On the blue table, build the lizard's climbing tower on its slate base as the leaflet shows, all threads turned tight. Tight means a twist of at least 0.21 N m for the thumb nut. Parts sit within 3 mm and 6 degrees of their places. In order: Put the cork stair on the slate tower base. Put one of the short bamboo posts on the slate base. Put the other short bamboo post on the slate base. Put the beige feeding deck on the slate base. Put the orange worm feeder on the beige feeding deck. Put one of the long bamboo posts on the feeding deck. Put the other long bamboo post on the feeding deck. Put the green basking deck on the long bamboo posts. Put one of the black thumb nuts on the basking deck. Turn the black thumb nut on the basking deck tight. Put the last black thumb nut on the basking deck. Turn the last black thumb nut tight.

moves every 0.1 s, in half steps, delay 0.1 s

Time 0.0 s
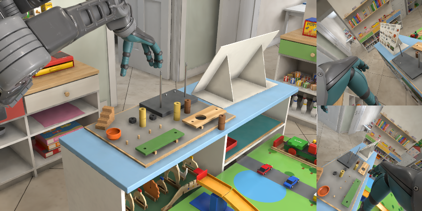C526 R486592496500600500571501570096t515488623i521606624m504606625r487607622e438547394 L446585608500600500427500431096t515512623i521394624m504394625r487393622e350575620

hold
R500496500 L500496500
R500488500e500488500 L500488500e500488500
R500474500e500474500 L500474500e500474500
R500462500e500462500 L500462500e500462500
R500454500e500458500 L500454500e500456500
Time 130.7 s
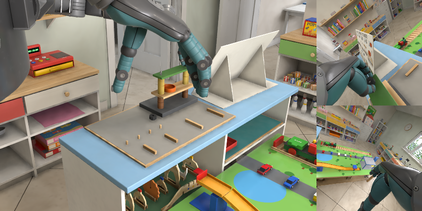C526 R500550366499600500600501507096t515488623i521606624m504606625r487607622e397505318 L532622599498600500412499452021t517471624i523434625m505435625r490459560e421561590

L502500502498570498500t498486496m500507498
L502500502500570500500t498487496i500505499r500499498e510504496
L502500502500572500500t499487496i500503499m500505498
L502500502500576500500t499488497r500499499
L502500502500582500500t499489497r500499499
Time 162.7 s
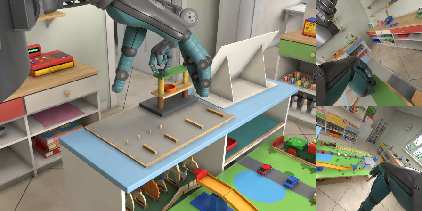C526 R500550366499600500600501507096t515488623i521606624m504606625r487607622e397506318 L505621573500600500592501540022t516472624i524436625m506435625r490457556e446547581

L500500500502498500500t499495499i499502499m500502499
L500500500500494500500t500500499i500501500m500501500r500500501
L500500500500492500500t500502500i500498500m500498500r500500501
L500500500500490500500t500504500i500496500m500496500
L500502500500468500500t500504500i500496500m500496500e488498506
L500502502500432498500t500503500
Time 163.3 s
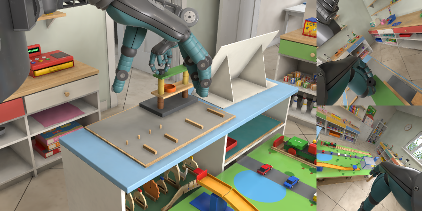C526 R500550366499600500600501507096t515488623i521606624m504606625r487607622e397506318 L505621573499600500590500545027t516475624i524434625m506433625r490457556e446547582

L500500502502406500500i500498500m500498500r500502504
L498500502500396500500i500498500r500502506e436500532
L500500500500394498500r500502507
L500500500500394498500m500499500r500501505
L500500500500394498500r500500504
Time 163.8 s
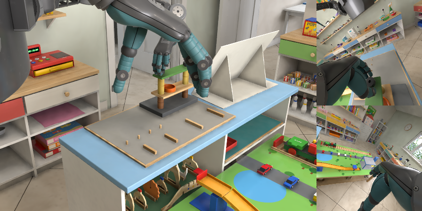C526 R500550366499600500600501508096t515488623i521606624m504606625r487607622e397506318 L505621573500600501531499595033t516478624i524430625m506429625r490459562e433548588

L498500500500392498500t499500500r500500502
L498500500500394498500i499499500
L500498500498398498500
L500498498498404498500
L500500498500416498500
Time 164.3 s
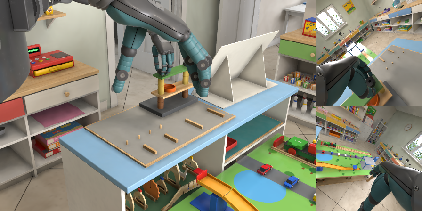C526 R500550366499600500600501507096t515488623i521606624m504606625r487607622e397506318 L505621573499600501441499580034t515478624i524429625m506429625r490460566e409548593

L500500498502426498500
L500498498500430498500
L500498498500432498500
L500500500500434498500
L500500498500434500500
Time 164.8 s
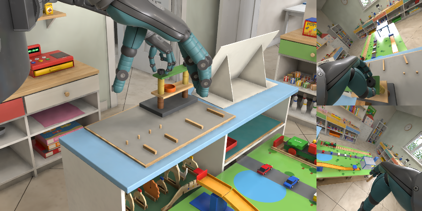C526 R500550366499600500600501507096t515488623i521606624m504606625r487607622e397506318 L505621573499600500403499524035t515478624i523429625m506429625r490460566e397547593

L500500500500430500500
L502498500500428498500
L502498500502422498500
L502500500502408500500
L502500500500398500500e578502502
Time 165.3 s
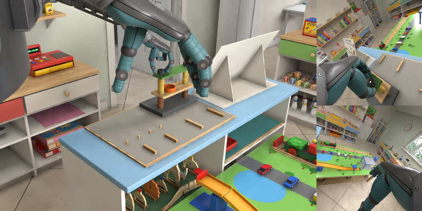C526 R500550366499600500600501507096t515488623i521606624m504606625r487607622e397506318 L505621573500600500405500468035t515478624i523429625m506429625r490460566e399547593

L502500500500394500500
L502500500502394500500e604496489
L500502500502392502500
L500498500502392502500e600494477
L500502500500394502500
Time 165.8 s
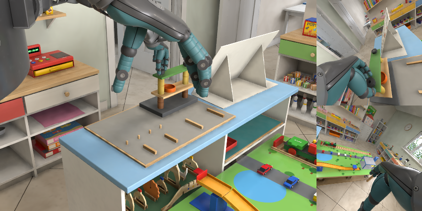C526 R500550366499600500600501507096t515488623i521606624m504606625r487607622e397505318 L505621573501600500477500403035t515478624i523429625m506429625r490460566e422548591

L500498500500410502500
L500500498500448502500
hold
hold
hold
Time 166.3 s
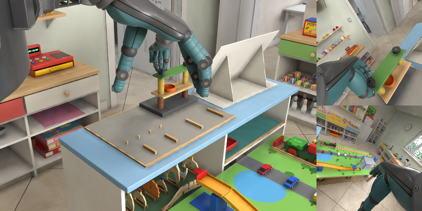C526 R500550366499600500600501507096t515488623i521606624m504606625r487607622e397505318 L505621573500600500538500407035t515478624i523429625m506429625r490460566e436548587

L500500500
hold
hold
L500502502
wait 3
L500500498500504500500t500495500i500504500m500505500
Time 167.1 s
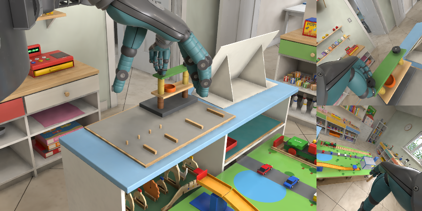C526 R500550366499600500600501507096t515488623i521606624m504606625r487607622e397506318 L505621573500600500537500407035t515478624i523429625m506429625r490460566e436548587

L498500498500508500500
L498500498500508500500i500504500m500505500
L500498500500514500500t500496500i500504500m500503500
L500500500500548500500t501493499m500503499
L500500500500584500500t502482495i499507498m500508497r500500497
